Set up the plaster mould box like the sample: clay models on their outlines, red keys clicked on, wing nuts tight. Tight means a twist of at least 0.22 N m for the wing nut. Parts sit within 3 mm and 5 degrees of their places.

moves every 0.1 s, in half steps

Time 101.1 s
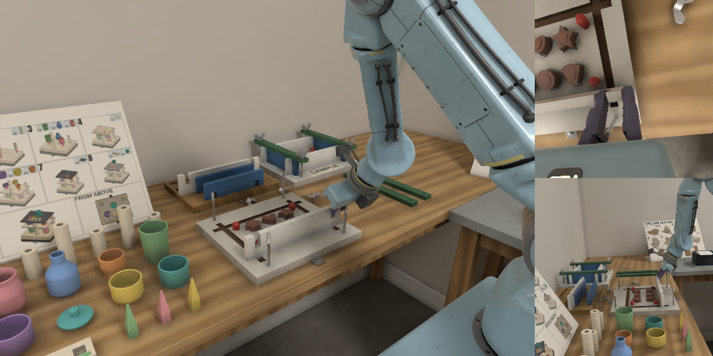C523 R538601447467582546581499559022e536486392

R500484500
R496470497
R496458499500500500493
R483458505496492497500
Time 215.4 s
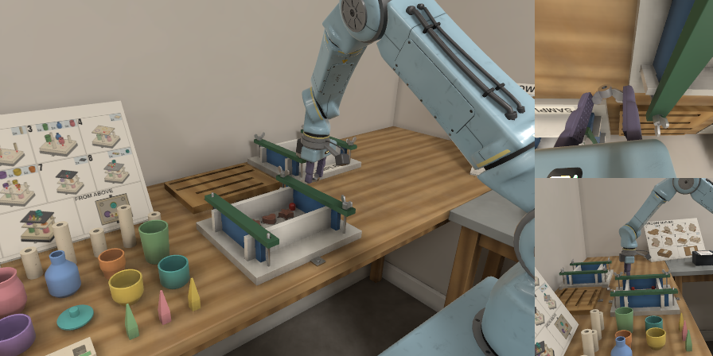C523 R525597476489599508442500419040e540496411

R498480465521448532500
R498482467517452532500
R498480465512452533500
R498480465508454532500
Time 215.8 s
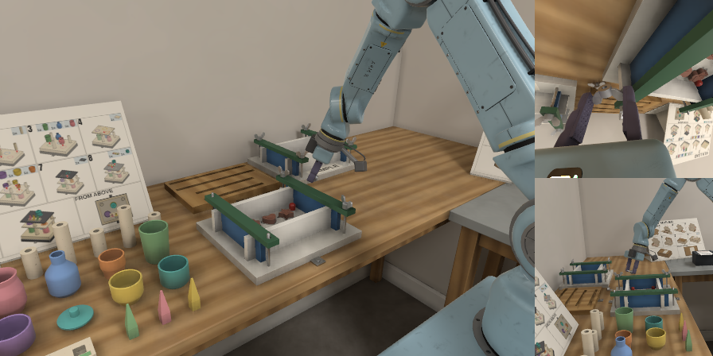C523 R524593468462592510476500403040e562485413

R498480465506454534500
R499480463502452535500
R499478461499450538500
R500476455494444542500e581526537
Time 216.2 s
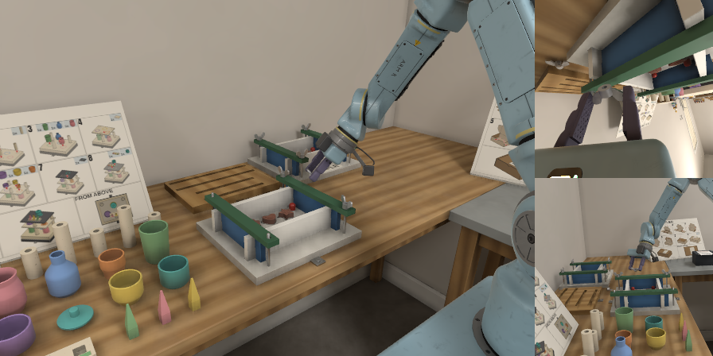C523 R524588460438578492513501401040e583485419

R503478452490442543500e568538541
R502496456485448538500
R505514464484458530500
R504522480491476517500
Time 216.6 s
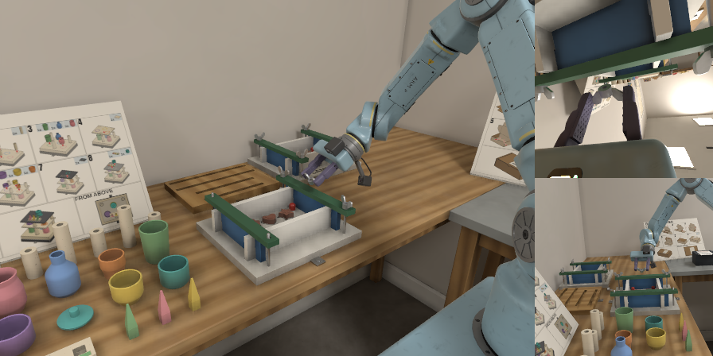C523 R525588451429559463547500412040e595494428

R503522494
R500514500
hold
hold
hold
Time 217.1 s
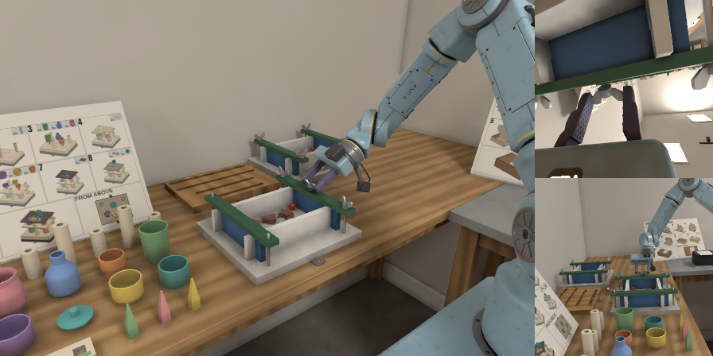C523 R525591450429558461548500412040e596498431

R500502500
R498504498
hold
hold
hold
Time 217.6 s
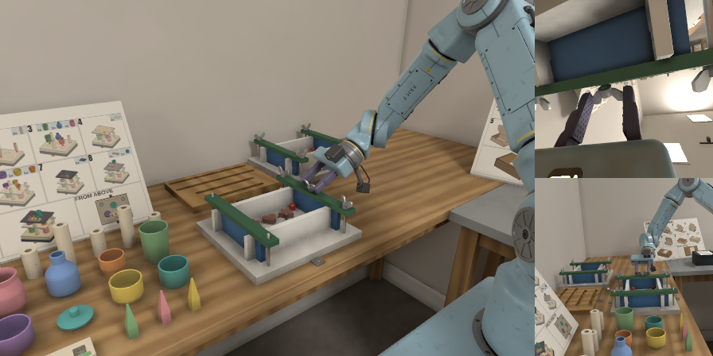C523 R524591450429558461548500412040e596498431

R500500500500498500511
hold
hold
hold
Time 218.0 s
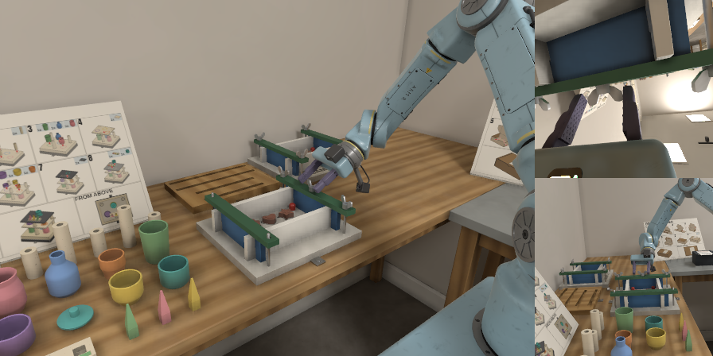C523 R524591450429558461549500413052e595498431

R500494500
R502484498
R503468496500500498500
R500448498503500492500
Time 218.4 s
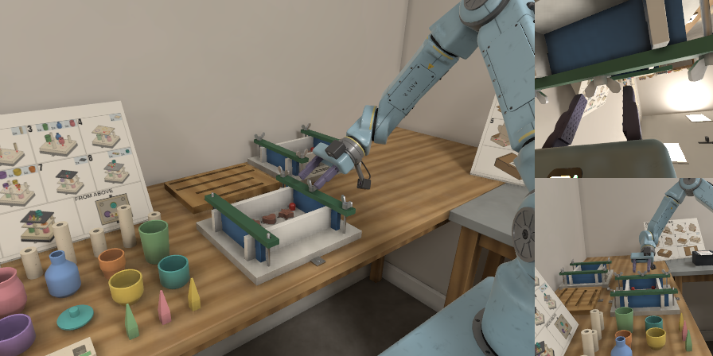C523 R525588450429559461548500413052e595496429

R500454498512500480497
R502480498521500461500
R504500501527500450500
R504502503530500447500
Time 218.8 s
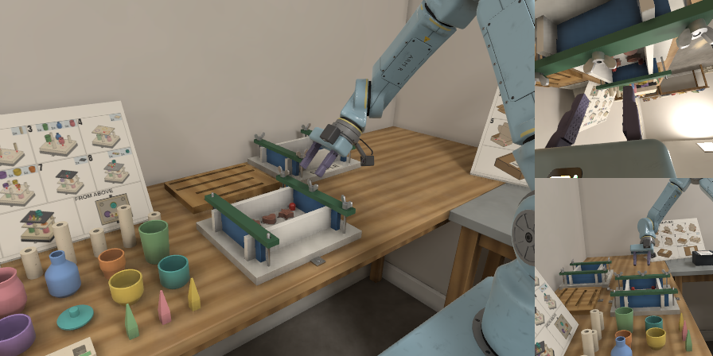C523 R525582450447580471548500412049e585483417

R504506503527500454500
R504518503520500467500
R504520503511500482500
hold
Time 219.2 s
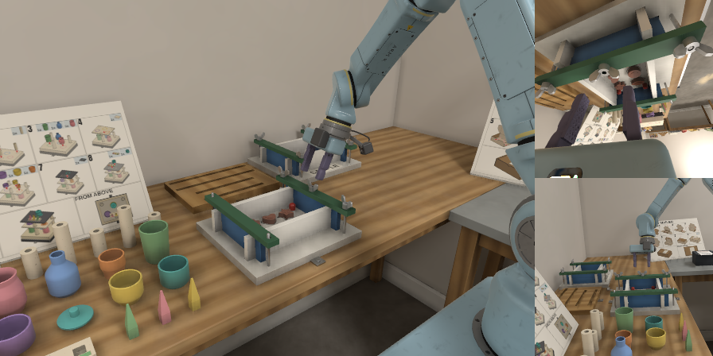C523 R526585450469594484548501412049e573479409

R500502500500500498500
hold
hold
R500512500500502500500
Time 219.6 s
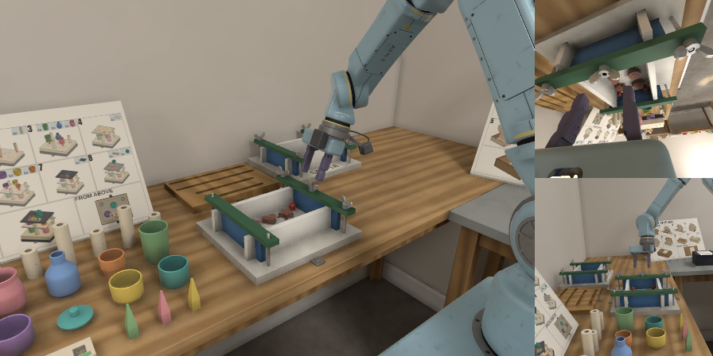C523 R526585450470594484548500412049e573479409

R500524502500504498500
R500530502
R500528500500502500500
R500520502
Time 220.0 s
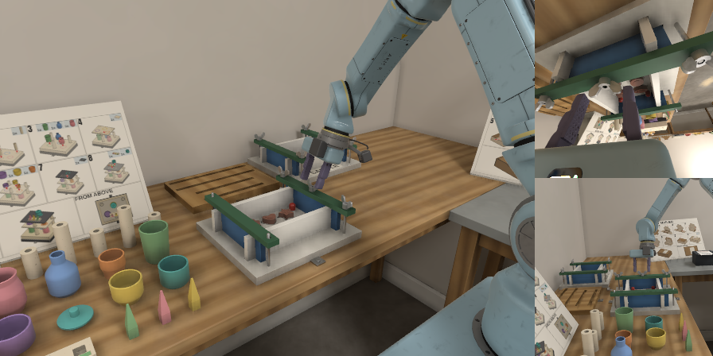C523 R526590451470594485546500411049e572482412

R498512502
R498506502
hold
hold
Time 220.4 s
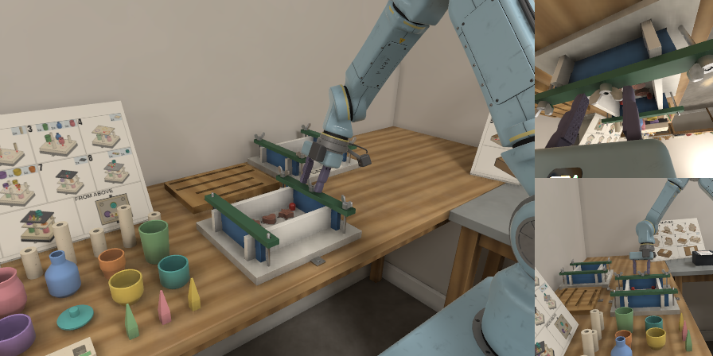C523 R526592451470594485546500411049e571483414

R500498500500500500482
hold
R500500500
hold
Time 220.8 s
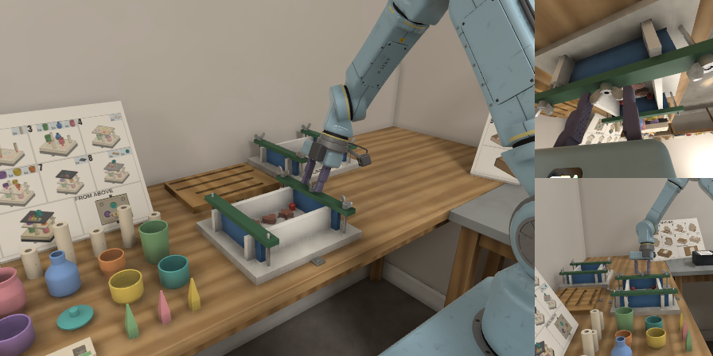C523 R526592451470594485546500411041e571483414

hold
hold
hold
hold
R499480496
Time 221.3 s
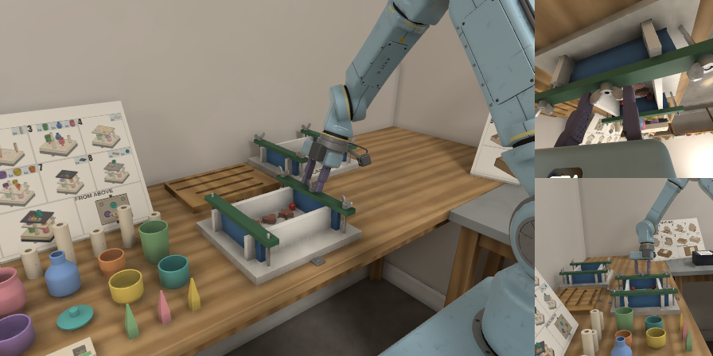C523 R526592451470594485546500411040e571483414

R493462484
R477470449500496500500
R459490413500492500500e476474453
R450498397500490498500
